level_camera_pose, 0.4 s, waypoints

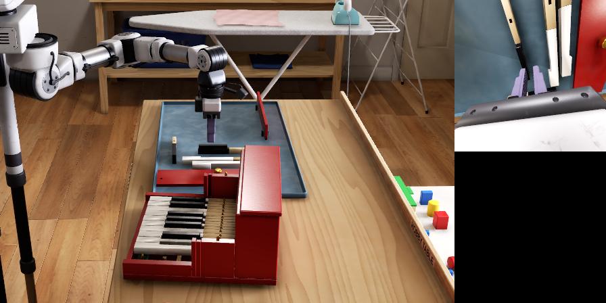R -35 780 1865, -1 100 -1, 4 -1 -100, 14. Base. Camera 843, 1 40 91, 100 -1 0
R491695716499600499504499400014 B500500500

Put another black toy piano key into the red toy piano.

R492697720499600500504500400014
